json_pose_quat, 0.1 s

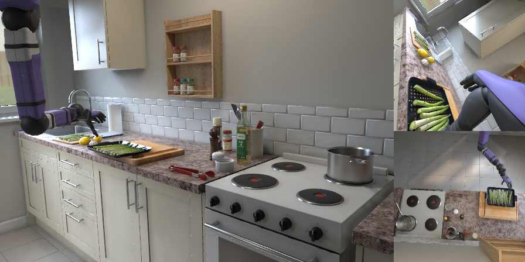R 448 328 1085, 57 13 -81, 57 65 50, 93, tips 15 -10 122, 21 104 119, 4 105 123, -13 106 120, -28 101 98. Base. Camera -431 -1297 1345, 70 69 -16, 70 -71 -2
{"arm": {"position": [0.448, 0.328, 1.085], "rotation": [0.247, 0.376, 0.875, 0.178], "gripper": 0.093, "thumb": [0.015, -0.010, 0.122], "index": [0.021, 0.104, 0.119], "middle": [0.004, 0.105, 0.123], "ring": [-0.013, 0.106, 0.120], "little": [-0.028, 0.101, 0.098]}, "base": [0.000, 0.000, 0.000]}

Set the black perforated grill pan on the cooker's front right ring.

{"arm": {"position": [0.433, 0.323, 1.080], "rotation": [0.301, 0.332, 0.884, 0.133], "ring": [-0.012, 0.106, 0.120]}}
